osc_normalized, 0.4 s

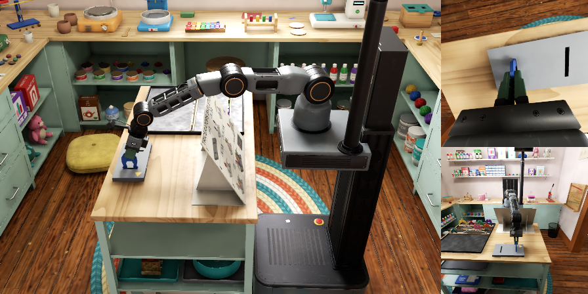R 739 136 866, 36 1 -93, 3 -100 0, 5. Base. Camera 338 1575 1879, 3 -83 -56, -100 -3 -1

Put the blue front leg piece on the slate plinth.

[0.002, 0.005, -0.039, 0.000, 0.000, 0.000, 0.94, 0.000, 0.000, 0.000]
